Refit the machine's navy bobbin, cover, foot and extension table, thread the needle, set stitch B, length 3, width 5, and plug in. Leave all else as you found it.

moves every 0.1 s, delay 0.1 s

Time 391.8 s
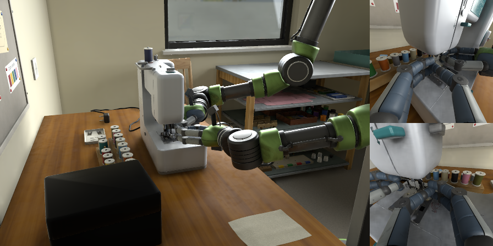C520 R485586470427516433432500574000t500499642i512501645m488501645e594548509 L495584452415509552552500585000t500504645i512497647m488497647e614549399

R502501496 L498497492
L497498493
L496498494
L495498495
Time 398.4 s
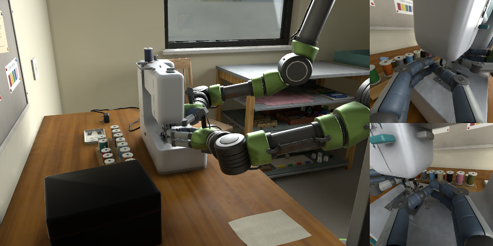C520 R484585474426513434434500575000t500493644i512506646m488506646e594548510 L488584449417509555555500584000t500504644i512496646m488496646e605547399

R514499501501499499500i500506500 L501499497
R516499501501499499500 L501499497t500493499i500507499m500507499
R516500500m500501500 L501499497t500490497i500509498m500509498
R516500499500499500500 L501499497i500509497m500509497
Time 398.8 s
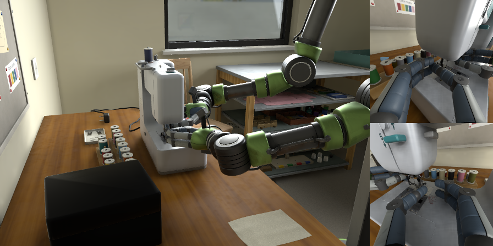C520 R488585474426515434433500574015t500483645i512515647m488515647e598549510 L488584448417509555555500583000t500504645i512497646m488497646e605547399

R516501497500499500500t500501500i500499500m500499500 L500499497
R515501497 L500499497
R513501496500499500500 L500499497
R512501496 L501499497
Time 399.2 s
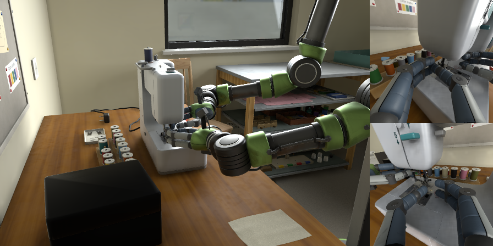C520 R493586474427515433433500574014t500484645i512515647m488515647e602550509 L488584448417509555555500583000t500503645i512498647m488498647e605547398

R509501497500499500500
hold
hold
hold
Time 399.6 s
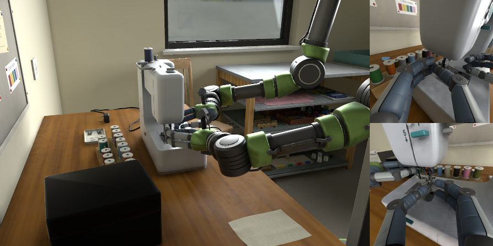C520 R496586473428516433432500573013t500484645i512515647m488515647e605550508 L488583447417509555555500583000t500503645i512498647m488498647e605547398

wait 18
Lt500502500i500498499m500498499
hold
Lt500502500i500498500m500498500
Lt500500499i500501500m500500499
Lt500499499m500501499
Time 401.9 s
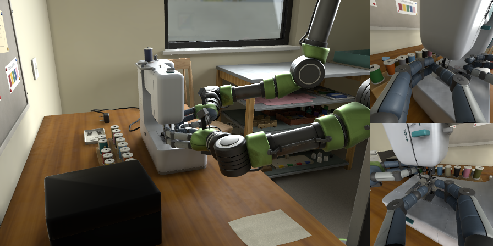C520 R496586473428516433432500573013t500484645i512515647m488515647e605550508 L488583447417509555555500583000t500504645i512496647m488496646e605547398

Li500502499
Lt500498500i500502499m500502500
hold
hold
Lt500500499i500501500m500501500
Lt500501500i500501500
hold
Lt500499499i500501499
Lt500498499
Lm500501499
Li500502499m500502499
Lt500498500
hold
hold
Lt500499500i500501500m500501500
hold
hold
Lt500500499m500501500
Lt500500499i500501500
Lm500501499
Lt500499500i500501499m500501499
Lt500498500m500501499
Li500502499
Li500501499
hold
Lt500499500i500501500
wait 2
Lt500500499m500501500
Lt500500499
hold
Lt500499500
Lt500498500i500502499m500501499
hold
Lt500499499i500501499
Lt500499500
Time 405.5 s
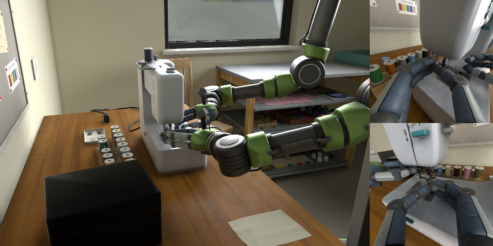C520 R496586473428516433432500573013t500484645i512515647m488515647e605550508 L488583447417509555555500583000t500504646i512496647m488496646e605547398

hold
Lt500499499i500502499
Lt500499500i500501500
hold
Lt500499499i500502499
Lt500499500i500501500
hold
Li500502499
Rt500498500i500502500m500502500 Lt500500499i500501499m500501500
Rt500490500i500510500m500510500
Rt500482500i500518500m500518500
Rt500483500i500517500m500517500 Lt500498499i500502499m500502499
Lm500502499
Li500502499
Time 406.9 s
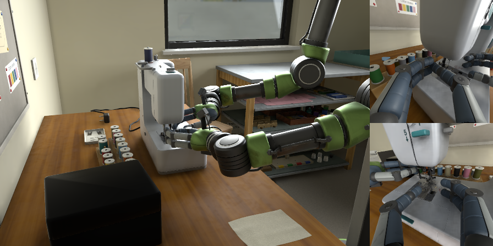C520 R496586473428516433432500573043t500469645i512529647m488529647e605550508 L488583447417509555555500583000t500505645i512496646m488496647e605547398

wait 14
L501499499
L501499498499499500500
L501500496
L501500496
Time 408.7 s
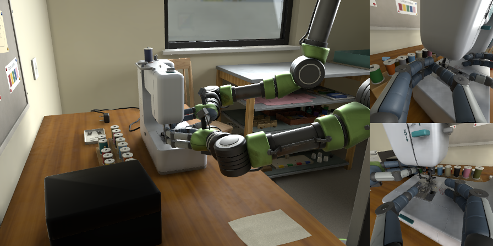C520 R496586473428516433432500573053t500464645i512534647m488534647e605550508 L488583447417509555555500584000t500505645i512496646m488496646e605547398

L501500496t500495499i500505499m500505499
L500499496t500492498i500508498m500507498
Lt500490496i500509497m500509497
hold
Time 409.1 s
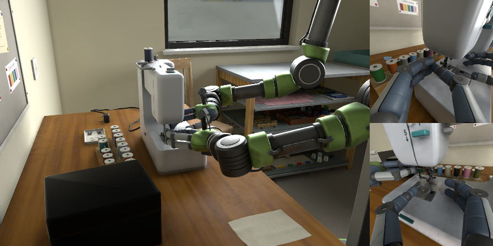C520 R496586473428516433432500573053t500464645i512534647m488534647e605550508 L488584446416509554554500584000t500504645i512497647m488497647e605547398

hold
hold
hold
hold
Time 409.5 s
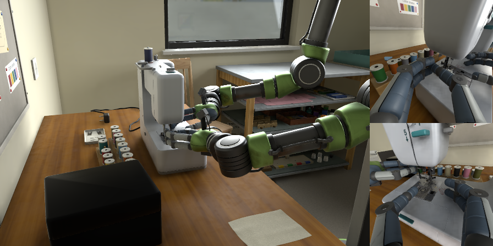C520 R496586473428516433432500573053t500464645i512534647m488534647e605550508 L488584445416509554554501584000t500503645i512498647m488498647e605547398

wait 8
L501499499501500501500
L500499499
hold
L500499499
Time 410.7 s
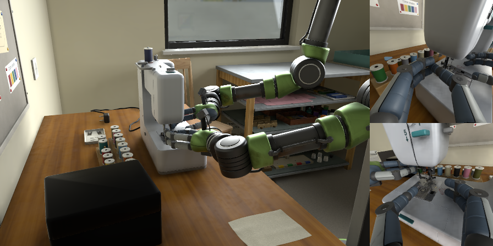C520 R496586473428516433432500573053t500464645i512534647m488534647e605550508 L488584445416509554554500584000t500503645i512498647m488498647e605547398

hold
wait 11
L501499499500501500500
L501499499500501499500
L500499499
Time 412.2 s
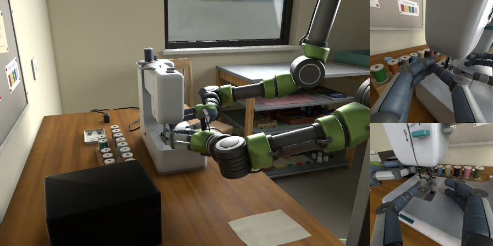C520 R496586473428516433432500573053t500464645i512534647m488534647e605550508 L487584445416508554554500584000t500503645i512498647m488498647e605546398

hold
L500500501
L500500503
L500501505
